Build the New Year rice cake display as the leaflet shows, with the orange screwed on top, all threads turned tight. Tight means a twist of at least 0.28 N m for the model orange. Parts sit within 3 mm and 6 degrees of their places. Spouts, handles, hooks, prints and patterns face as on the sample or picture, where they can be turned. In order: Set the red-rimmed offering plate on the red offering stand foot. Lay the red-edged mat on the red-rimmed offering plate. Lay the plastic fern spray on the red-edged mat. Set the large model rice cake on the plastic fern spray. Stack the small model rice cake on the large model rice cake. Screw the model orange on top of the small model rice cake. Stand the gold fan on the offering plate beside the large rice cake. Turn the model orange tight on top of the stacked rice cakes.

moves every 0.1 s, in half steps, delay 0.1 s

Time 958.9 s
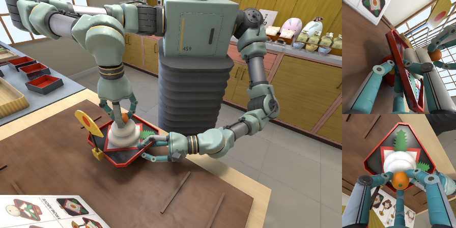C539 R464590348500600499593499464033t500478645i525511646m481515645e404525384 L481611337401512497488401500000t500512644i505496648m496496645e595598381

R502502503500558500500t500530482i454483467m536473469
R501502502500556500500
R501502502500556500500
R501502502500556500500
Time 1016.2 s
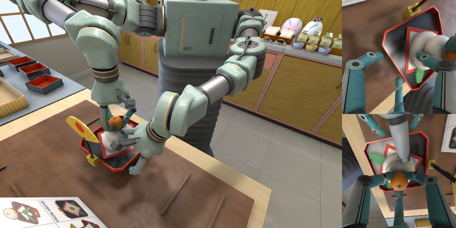C539 R462590344500600500404499471033t500477645i520513645m477513646e408511385 L478606328456586525425450543080t500550647i541476646m459476647e553544363

R503502498t500530482m541477469 Lt500495501
hold
Lt500494501
L494522513
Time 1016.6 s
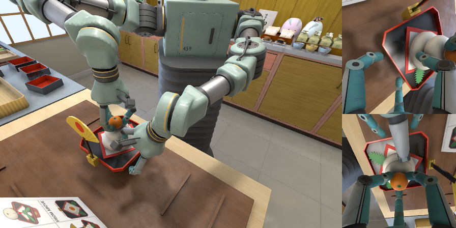C539 R461590344500600500404500471033t500477645i520513645m477514646e408511385 L478606329456586525425449543080t500549647i541476646m459476647e553544363

L494526513
L494530513t500494500
L494534513t500493500
R502502496500498500500 L494536513
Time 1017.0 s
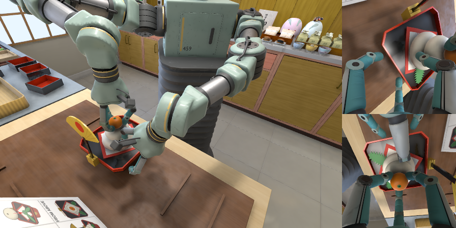C539 R461590344500600500404499471033t500477645i520513645m477514646e408511385 L478606329455586525426449543080t500549647i541476646m459476647e553545363

R502502496500490500500i463476469m541478468 L493538514t500492501
R504502495499478498500 L494538516t500491501
R505502497499466498500 Lt500489501
R505502497499456498500 Lt500488501
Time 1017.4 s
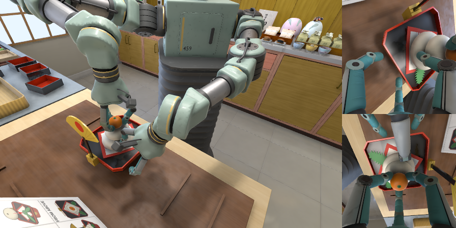C539 R461590344499600500406499467033t500477645i518514645m476514646e408511384 L478606329454585526427447543081t500552646i541476646m459476647e553546363

R503502498499448498500i466473471m543479468 L493534514493504485500t500487501
R503502498499448498500 L493534514t500486501
R504502500499450498500t499530483i471470472m547483468 Lt500485501
R503502501499460498500i474469473m549486467 Lt500483501
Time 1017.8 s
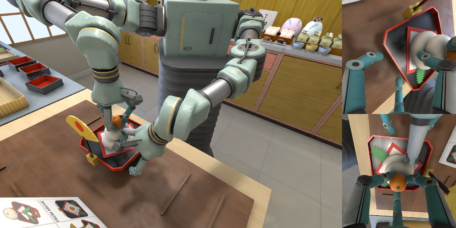C539 R462590344499600500417499444033t500477645i512517644m471509646e407513384 L478607329453584526427446542082t500553646i541476646m459476647e553546363

R503502501499472498500t499530483i477467474m551488467 Lt500482500
Rt499530483i478466474m553490467 Lt500481500
Rt499530483i479465474m554491467 Lt500480499
Rt499530483i480464474m554492466
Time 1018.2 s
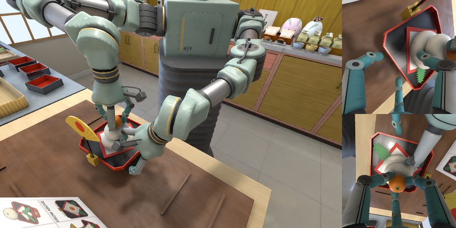C539 R462590344500600500427500432034t500478645i509518644m469507646e407514384 L478606329453584527427446543081t500552647i541476646m459476647e553546363

Rt498530483i480463474m554493466 Lt500480499
Rt498530482i480462473m555493465 Lt500480499
Rt498530482i480462473m555493465 Lt500480499
Rt498530482i480461472m555493465
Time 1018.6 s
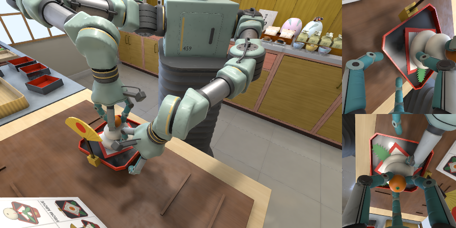C539 R461590344500600500427500432033t500478645i511517644m470508646e407514384 L477606329454584527427446543080t500549646i541476646m459476647e553546363

Rt498530483i480461472m555494465 Lt500481499
Rt498529483i480460472
R507502500499496498500t498529482
Rt497529483i479459471m555493464
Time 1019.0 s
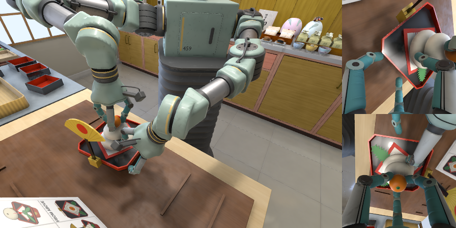C539 R461590344499600500427499432033t500478645i513517645m471510646e407514384 L477606329454585527427447543078t500547646i541476646m459476647e553546363

Rt497529483m554493464
Rt497529483i478459470m554493464
Rt497529483i478458469 Lt500484500
Rt497528483 Li502502500
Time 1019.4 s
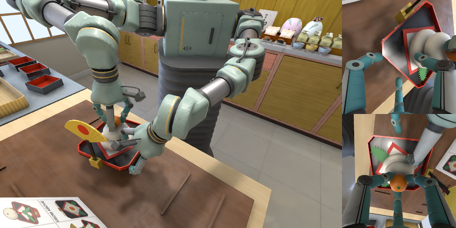C539 R461590344499600500427499432033t500478645i514517645m473512646e407514384 L477606329454585527427447543077t500546646i540475646m459476647e553546363

Rt497528483 Lt500485500
Rt497528484
Rt497528484
R509502499501486497500t497528484 Lt500486500i503503501
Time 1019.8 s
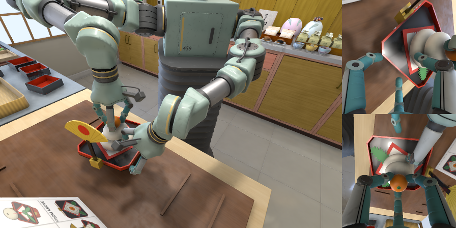C539 R461590344499600499427499432033t500478644i515516645m473513646e407514384 L477606329454585526427447543077t500546647i540475646m459476647e553546363

R510502501501476497500t497528484
R510502501501464497500t497528484 Li503504501
R510502501501456497500t497528484
R510502501501452497500t497528484 Lt500486499i504504500
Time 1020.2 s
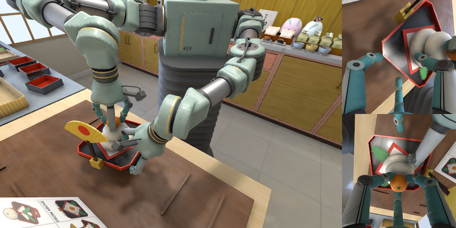C539 R461590344499600499432499427033t500479644i514517645m472512646e406514384 L478606329454585526427447543077t500547647i540475647m459476647e554546363

R510502501501450497500t497528484 Li505504500
R507502503500452500500t497529483m552489462 Lt500501500
R507500507500454500500t497528483i464470467m539481469 Lt500513503i499498500
R512496507499464498500t497514492i472507487m531465469 Lt500520505i498497500
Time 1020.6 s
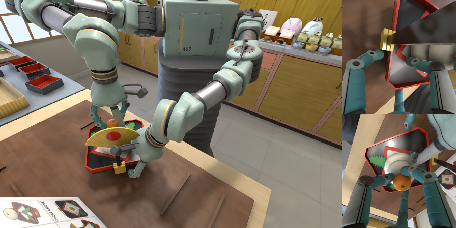C539 R461591343499600500451500413027t500488641i514484634m492531641e406516384 L478610329458587525425451544064t500524643i544479647m459476647e553546363

Rt500516490i475509490m526466476 Lt500525505
R511498502m526466476 Lt500530505
Rt500516489i475508488m526465475 Lt500533504
Ri474508486m527464474 Lt500535503
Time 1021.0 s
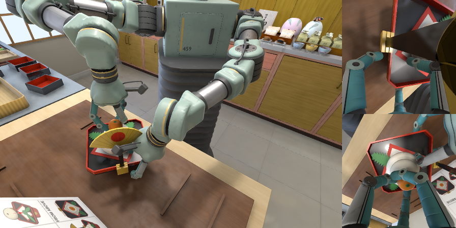C539 R461590344500600499463499407023t500490641i511483634m492528641e405517385 L479610328458588524424452545066t500528643i542476647m459476647e553546363

Ri475508487m525463475 Lt500538503
Lt500540502
Lt500542501
Lt500543499
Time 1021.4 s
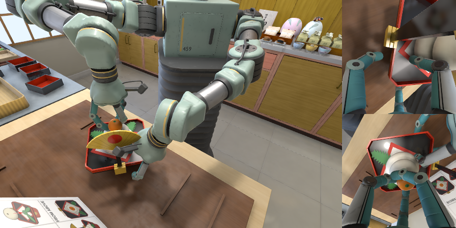C539 R461590344500600499464499407023t500489641i511483635m489526642e405517385 L480611327459588523424453545071t500534645i542476647m459476647e553546363

Lt500543498
Lt500544496
Lt500543496
Lt500543496
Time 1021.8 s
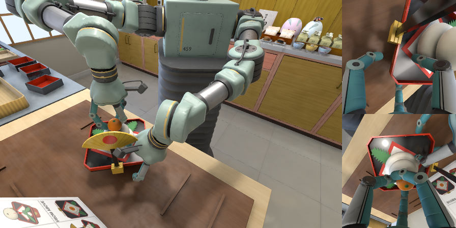C539 R461590344499600499464499407023t500488641i511483635m487524643e405517385 L480611327459589523423453544075t500540646i542476647m459476647e553546363

hold
Lt500542495
Lt500541495
hold
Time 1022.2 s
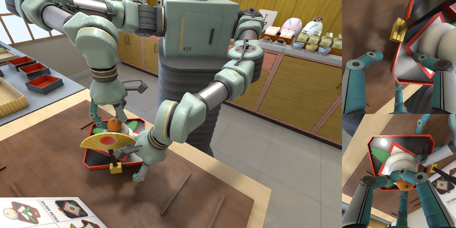C539 R460590344499600499464499407023t500488641i511483635m486524643e405517385 L480612327460589522423454544077t500543646i542476647m459476647e553546363

hold
Lt500539495
Rt500511493i485502492m520480487
R512500497t500501500i498500500m503498500 L478492528
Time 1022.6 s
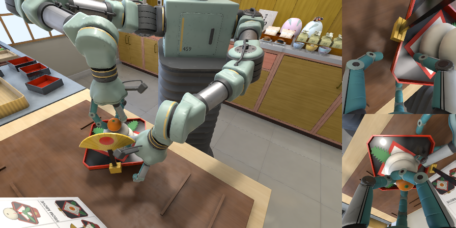C539 R460590344499600500464499407024t500488641i511483635m486523644e405517385 L480612327460589522423454544077t500544646i542476647m459476647e553546363

Rt500499500i501501500m500501500 L482492528
Rt500499500i502502500m500502500 L486490526
R509500496t500498499i503503500m502502499 L492488522t500534496
Rt500493501i510508504m501500499 L499486513t500528496
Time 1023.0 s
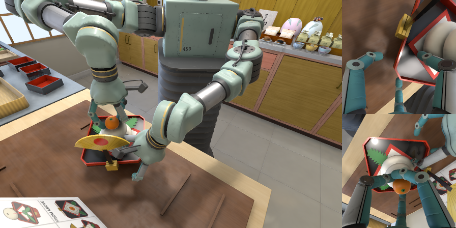C539 R461590344500600500465500406034t500483643i513484635m475527646e405516385 L479613328460589523423454545085t500556646i542476647m459476647e552547364

Rt500481503i519518508m489499500 L511488502t500513497
Rt500474504i525527509m479501501 L518496498t500479504
R502496503t500479503i518527507m483500501 L519496497t500470504
Ri511519504m491498501 L517496496t500473503
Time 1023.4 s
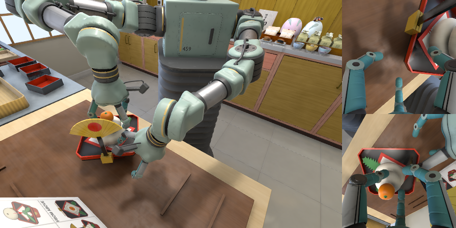C539 R462590344500600499465500406060t500462646i533505644m465526646e406517384 L479611328460588524424453545093t500568646i542476647m459476647e553546363

Rt500495501i504513502 L517496496t500486500
R502494503 L517496496
L518496498
Ri501502500 L516496499
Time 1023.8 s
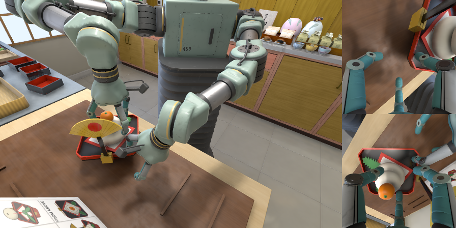C539 R462590344500600500465500406075t500454647i539521647m460524647e406516384 L482611327459588524424453545080t500548647i542476647m459476647e555546363

L514496500
R501496502 L513496499
R501494502
hold
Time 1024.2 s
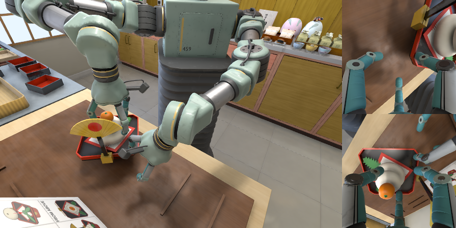C539 R462589344500600500465500406076t500454647i540523647m460524647e406516384 L483611326459588524424453545080t500548647i542476647m459476647e556546362

L507498503
Lt500498500
hold
hold
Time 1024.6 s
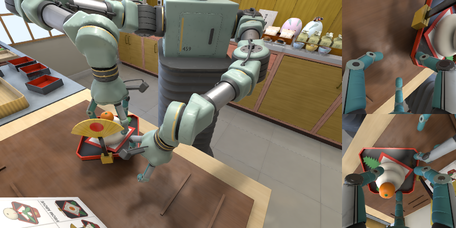C539 R462589344500600500465500406076t500454647i540523647m460524647e406516385 L484611326460588524424453545080t500549647i542476647m459476647e556546362

Lt500497500
hold
L503496505t500497500
L502492506t500497500
L500486507
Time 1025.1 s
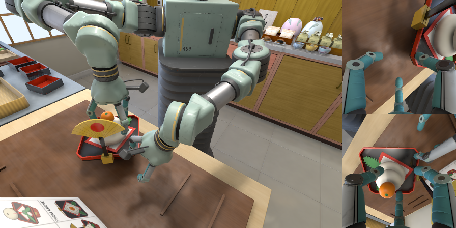C539 R462589344500600500465500406076t500454647i540523647m460524647e406516385 L484611326459588524424453545080t500548647i542476647m459476647e557546362

L498480508
R502496503 L500474507
L502470506t500501500
L503468505
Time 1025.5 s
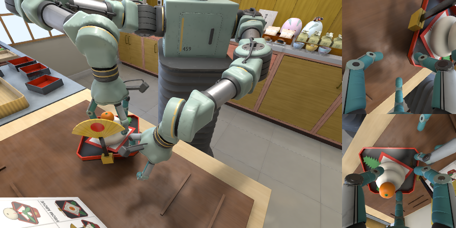C539 R462589344500600500465500406076t500454647i540523647m460524647e406516385 L483608326460588524424453545078t500546647i542476647m459476647e557544362

L503472505
L503476505t500501500
hold
hold
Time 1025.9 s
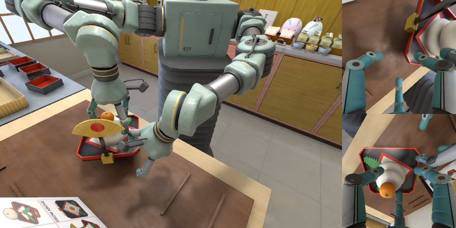C539 R462589344500600500465500406076t500454647i540523647m460524647e406516385 L484604326460588524424453545079t500547647i542476647m459476647e558542362

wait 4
L504498507
hold
hold
hold
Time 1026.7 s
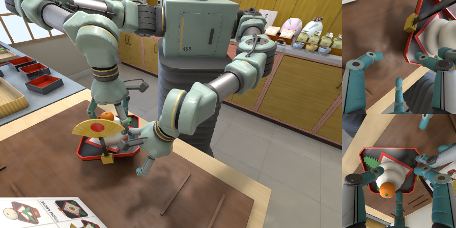C539 R462589344500600500465500406076t500454647i540523647m460524647e406516385 L484604326460588524424453545079t500547647i542476647m459476647e558541361

R498496504 L507498507500496504500t500498500i499501500m501501500
R494496506 L513500509499494510500t500490500i491505500m509505500
R490496511 L522504512500488519500t500488500i490506500m510506500
R488498515 L529506515500482526500t500488500i489506500m511506500
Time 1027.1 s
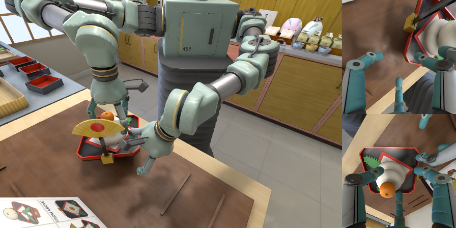C539 R461589344500600499465500406076t500454647i540523647m460524647e405516385 L484604327458588523424452544074t500544647i540477647m461477647e561541361

R485498517 L538508518504476536500t500496499i495503499m505503499
R480498517 L542510521505472542500t500484495i480511493m519511493
R479498519501500502500 L543512522507472548500t500498499i497502499m502501499
R479498519 L542512525508472550500t500487496i484509494m515509494
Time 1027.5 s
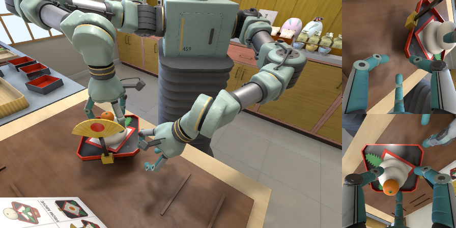C539 R459589346500600499465500406076t500454647i540523647m460524647e403517388 L488606329441579519429439535047t500531645i527484646m473484645e580548358

R480498517 L541514526511474550500t500504503i505497503m495497503
R485496514 L536514527512474549500
R489496509 L533516529514476551500t500507503
R493496507 L529516531514478551500
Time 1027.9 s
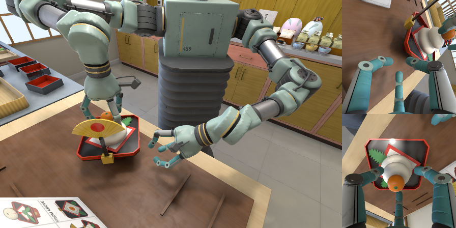C539 R455589348500600500465500406076t500454647i540523647m460524647e400518391 L494608332420559512444420521038t500528646i523487645m477487645e600563363

L529516531514480551500
L527516530515482550500
L525514527515486545500
L520512523514488541500
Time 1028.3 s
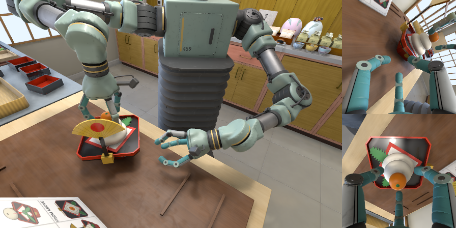C539 R454589349500600500465500406076t500454647i540523647m460524647e400518392 L498610336406534505467406509045t500531647i526485647m474485646e611582375

L515508516511492531500
L510506512507494522500
hold
hold
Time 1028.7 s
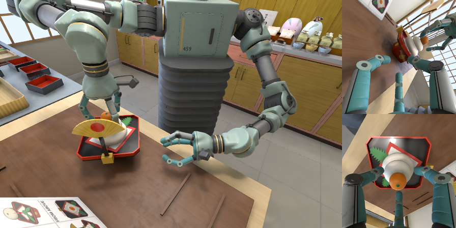C539 R454589349500600500465500406076t500454647i540523647m460524647e400518392 L501611339401515501485401501045t500531647i526485647m474485646e612595385

L502496503501500502500
L502496503
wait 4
L500496500
hold
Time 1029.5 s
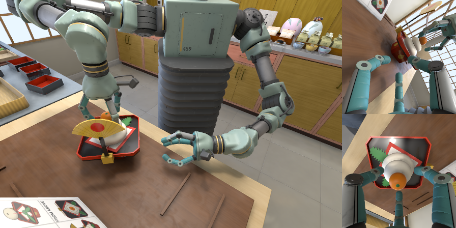C539 R454589349500600500465500406076t500454647i540523647m460524647e400518392 L501611340401513501487401500045t500531647i526485647m474485646e612597386

L498496501
hold
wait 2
R500498504t500505500i496498500m503497500
R499498506m504497500
